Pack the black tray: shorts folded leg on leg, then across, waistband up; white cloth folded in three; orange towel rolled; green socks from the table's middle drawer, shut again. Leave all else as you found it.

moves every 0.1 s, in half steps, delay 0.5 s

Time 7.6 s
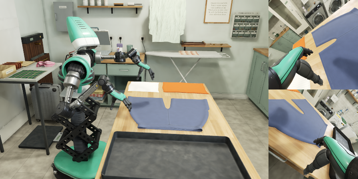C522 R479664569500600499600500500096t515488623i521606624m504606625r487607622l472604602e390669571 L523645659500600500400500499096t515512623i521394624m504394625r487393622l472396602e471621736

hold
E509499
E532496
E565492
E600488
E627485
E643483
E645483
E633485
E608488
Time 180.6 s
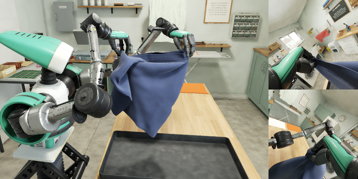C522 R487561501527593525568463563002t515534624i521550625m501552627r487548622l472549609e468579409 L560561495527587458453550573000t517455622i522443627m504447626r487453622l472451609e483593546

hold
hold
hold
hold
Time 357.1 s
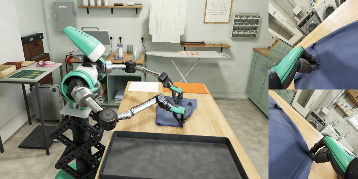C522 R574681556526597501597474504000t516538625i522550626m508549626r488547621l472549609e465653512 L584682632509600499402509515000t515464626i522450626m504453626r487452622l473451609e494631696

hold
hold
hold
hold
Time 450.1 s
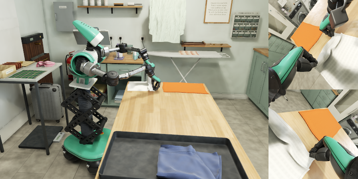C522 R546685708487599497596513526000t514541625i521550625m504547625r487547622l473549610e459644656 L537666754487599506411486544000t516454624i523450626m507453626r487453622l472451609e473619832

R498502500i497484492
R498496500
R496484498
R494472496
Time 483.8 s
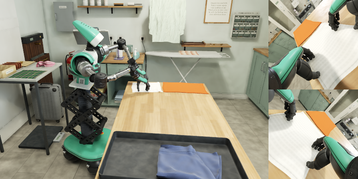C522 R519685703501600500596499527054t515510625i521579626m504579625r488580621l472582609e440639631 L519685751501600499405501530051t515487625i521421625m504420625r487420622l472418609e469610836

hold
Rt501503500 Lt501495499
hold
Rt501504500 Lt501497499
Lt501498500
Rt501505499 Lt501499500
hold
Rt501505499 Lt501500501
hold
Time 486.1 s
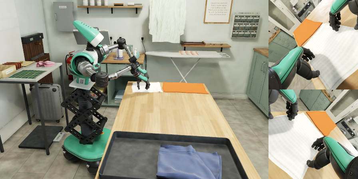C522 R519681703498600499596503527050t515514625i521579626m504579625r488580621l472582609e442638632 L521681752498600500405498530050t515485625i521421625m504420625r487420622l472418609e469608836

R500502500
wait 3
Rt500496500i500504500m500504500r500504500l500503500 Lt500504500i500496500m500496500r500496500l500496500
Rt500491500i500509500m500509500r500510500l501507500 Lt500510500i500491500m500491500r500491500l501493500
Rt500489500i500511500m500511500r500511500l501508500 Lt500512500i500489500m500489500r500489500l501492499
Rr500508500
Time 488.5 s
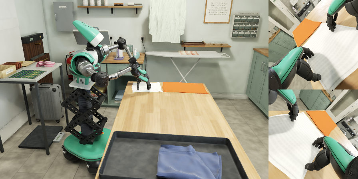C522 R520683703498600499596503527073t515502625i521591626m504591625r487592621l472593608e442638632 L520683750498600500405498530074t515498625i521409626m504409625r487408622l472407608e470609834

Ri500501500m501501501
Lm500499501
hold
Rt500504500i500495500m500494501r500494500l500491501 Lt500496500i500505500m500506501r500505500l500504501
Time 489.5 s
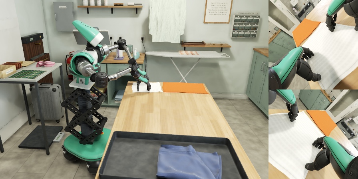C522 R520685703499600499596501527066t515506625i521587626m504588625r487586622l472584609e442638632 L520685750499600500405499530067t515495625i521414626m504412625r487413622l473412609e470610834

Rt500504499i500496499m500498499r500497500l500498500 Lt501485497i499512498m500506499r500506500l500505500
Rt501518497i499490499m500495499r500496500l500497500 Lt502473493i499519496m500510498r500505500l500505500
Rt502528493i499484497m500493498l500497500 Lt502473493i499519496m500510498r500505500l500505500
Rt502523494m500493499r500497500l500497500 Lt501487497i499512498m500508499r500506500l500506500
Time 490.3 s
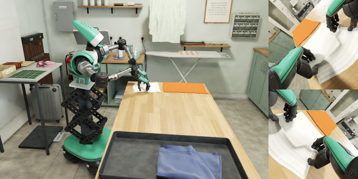C522 R520685704499600500596501527026t516532622i521573625m504573624r488572622l472574609e442639632 L520685750499600500405499530013t516462620i521438623m504430623r487430622l472428609e470610834

Rt500496500i499507501 Lt499506502m500502501r500504499l500504500
R502502500500500500500t500499500 L502502500500500500500i500499501m500503501r500503500
R502502500i499505501m500503501 Lt500503501i500500501r500502500l500502500
Lm500503500r500502500l500502500
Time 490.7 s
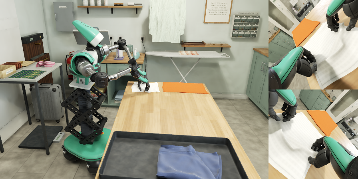C522 R520685704499600500596501527033t515523624i521571625m504572624r487575622l472576609e442639632 L520685750499600500405499530010t516464622i520442623m504435624r487437622l472436609e470610834

Ri500501500 Lt500501500i500501500r500502500l500502500
Ri501500500 Lt500500501i500501500m500502500r500502500
L500502502t500501500l500501500
Ri500498499 L500496502t500502500r500501500
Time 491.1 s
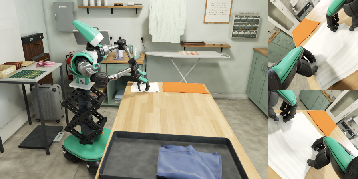C522 R520685704499600500596501527043t515519624i521578626m504575626r487575622l472576609e442639632 L520685750499600500405499530013t515468623i521441625m504438625r487442622l472441609e470610834

Rm500501500 L498490502t500502500r500502500l500502500
Ri500498499 L498486502t500502501i500497500m499498500r500499500l500499500
Ri500498500m500501500 L498484500500500498500t500506501i500489500m500492500r500486500l499487500
L498484500t500511501i500484501m500487501r500479500l500480500
L498486500t500510500m500488500r500483500
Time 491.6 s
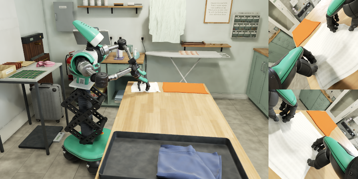C522 R520685704499600500596501527043t515519624i521578626m504576626r487575622l472576609e442638632 L520685750499600500405499530011t516467623i521442625m505440625r487445622l472443609e470610834

Lm500493500l501491500
Rm500500501
hold
hold
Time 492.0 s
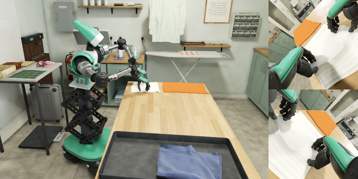C522 R520685704499600500596501527041t515519624i521575625m504575625r487575622l472576609e442638632 L520682750500600500405500530026t515474624i521433625m504432625r487433622l471432610e469609835

L498500500t500501500
Rm500499500 L496502502t500504500i500497499m500497500r500497500l500497500
L494502502
L494504502i500497500
L494504502
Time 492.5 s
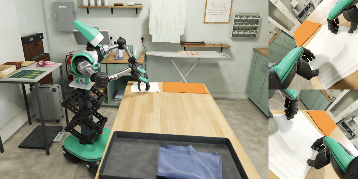C522 R520685704499600500596501527041t515519624i521574625m504575626r487575622l472576609e442638632 L519681750500600500405500530039t515480624i521426626m504426625r487425622l472423610e469609835

L494504502
hold
hold
hold
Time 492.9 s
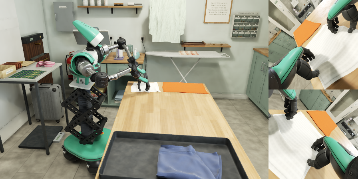C522 R520685704499600500596501527041t515519624i521574625m504575625r487575622l472576609e442638632 L519681750500600500405500530045t515483624i521424625m504423625r487423622l472420610e469609836

L496502500
R498504498500500500500 L494504500
R498506498500502498500 L492508500
R498508498 L494512500
R498508498 L498514500
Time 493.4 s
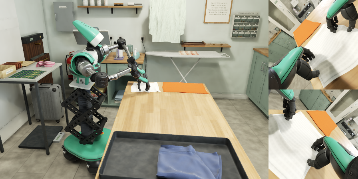C522 R520685704499600500596501527041t515519624i521574625m504575625r487575622l472576609e442638632 L518682751500600500405500530046t515484624i521423625m504423625r487422622l472420610e469609836

R498510498500500500500 L500514500
L502512500
R498512498t501500501 L500510500
R500512498 L500510500
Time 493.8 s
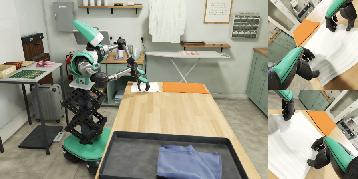C522 R520685704500600500596500527040t515519624i521574625m504574625r487575622l472576609e442639632 L516683751500600500405500530046t515484624i521423625m504423625r487422622l472420610e469610836

Lt500499501
hold
Rm499500500
hold
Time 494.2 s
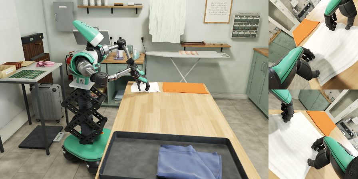C522 R520685704501600500596499527040t515520624i521574625m504574625r487575622l472576609e441639632 L516685751500600500405500530046t515484624i521423625m504423625r487422622l472420610e469611836

Rt500504500i500495500m500495500r500494500l500495500 Lt501506500i500494500m500493501r500494500l501495500
Ri500490500r500490500 Lt501513500i500486500m500486501r500489500l501492500
Rt500505500i500495500m501495500r500495500l500495500 Lt501522499i500479499m500479499r500484500l501489498
Ri500495500m500495500r500495500l500495500 Lt501525498i500478498m500476499r500486500l500490497
Rt501505500i500497500m500495500l500495500 Lt501520497i500491499m500480498l500492497
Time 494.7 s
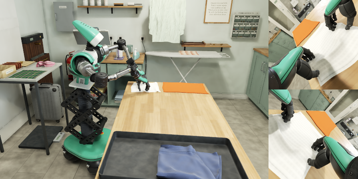C522 R520685704500600500596500527039t515520624i521574625m504574625r487575622l472576609e442639632 L516685751500600500405500530046t514484625i521423625m504423625r487422622l472420610e469611836

Rt501507498i500496499m500499499r500495500l500494500 L502508500500500500500t501513498i500501501
Rt502521495i500490497m500496498r500495500l501495500 Li500505501
Rt503531490i499485495m500493497 Lt500493502i500504501m500502501r501503500l500501501
Rt503527491i499486496l500498500 Lt500481503i500507501m500509502
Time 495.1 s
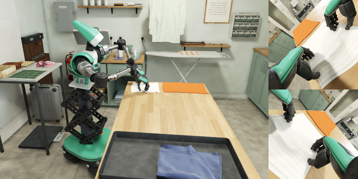C522 R520685704500600500596500527032t514521624i521567625m504569625r487568622l472571609e442639632 L516685751500600500405500530077t515498625i521405625m504408625r487409622l473410609e469611836

Rt502514495m500495500r500497500l500497500 L498506502t500470503i500512502m500512502
Rt501507498i500494499r500497500l500496500 Lt501465501i499515502m500512501r500501500
Rt500502500i500495500m500499501r500496500l500496500 Lt501476500i499510501r500501500
Rt500499501i500496500m500499501r500496500l500496500 Lt501488499i500504500r500504500l500501501
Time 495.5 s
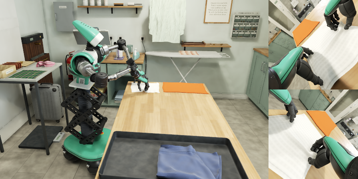C522 R520685704500600500596500527021t515528623i521562624m504565624r487563622l472565609e442639632 L516685751500600500405500530096t516513623i521400625m504393623r487403622l473404606e469611836

Rt499497502i500497500l500497500 L504512502t501492498i500509498m500510500r500509500l500506502
Rt499496502i500498500r500497500l500497500 Lt501498499i500507499m500508500r500513500l500511501
Rt499496502i500499501 Lt501501500i500504499
Rt500496502m500500501r500498500l500498500 Lt501500500i500503500m500505500r500509500l500509500
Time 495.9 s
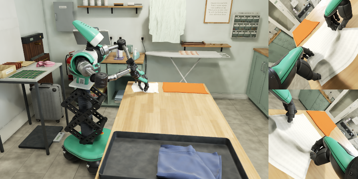C522 R520685704501600500596499527000t516543620i520557623m504559623r487558622l473560609e441639632 L516685751500600500405500531063t514487626i521413627m504406625r488406622l473407608e469611836

Lt501501500
Rt500497501r500498500l500498500 Lt500502500r500504500
Rm500499500r500498500l500498500 Lm500503500r500503500l500502500
Ll500502500
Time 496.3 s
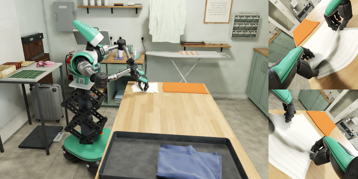C522 R520685704501600500596499527003t516539622i520555624m504558624r487554622l472556609e441639632 L516685750500600500405500531048t515480624i521420626m504414625r488417622l473416609e469611836

hold
Lm499503500
Ll500501500
Rt500497501 Lr500501500
hold
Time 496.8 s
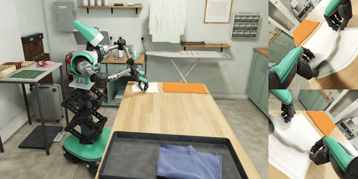C522 R520685704501600500596499527003t515537623i520555625m504557625r487551622l472553609e441639632 L517685750501600500405501531046t515481624i521421626m505418625r488425622l473423609e469611836

hold
L502510502502498504500
R500508498 L504508502502498506500
L504508502502498506500e504492490
R500506498 L506508502502500506500i500501500e504494490
R500504498r500499500 L506506502504500508500l500501500
L506506502r500501500
L504506502502498506500
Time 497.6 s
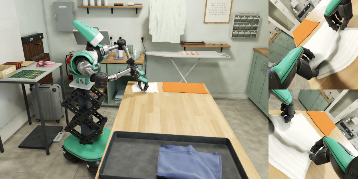C522 R520685704501600500596499527004t515537623i520555625m504557625r487551622l472553609e441639632 L517685750499600500405499530046t514482624i521422626m504419625r488426622l473424609e469611836

Lt500499500i500499500m500501500l500501500
hold
hold
Rt500505499i500496499m500498500 Lt501492499i499503500m500502500
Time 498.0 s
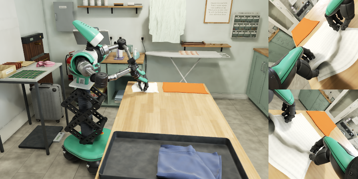C522 R520685704501600500596499527004t515537624i520555625m504557625r487551622l472553609e441639632 L518685750496600501405496530044t515482624i521424625m504421625r488426622l473425609e470609835

Rt501515495i500491497m500495499 Lt502481496i499509498m500505499r500501500
Rt503526489i499485494m500492497l500499500 Lt503471492i499515497m500508499l500501500
Rt503528487i499484493m501492496r500499500 Lt503473490i499516496m500510498r500503500l500503500
Ri499483493m501492496l500498500 Lt502482493i500512497m500509498r500504500l500505500
Rr500498500 Lt500491497i500508498m500508499r500506500l500506500
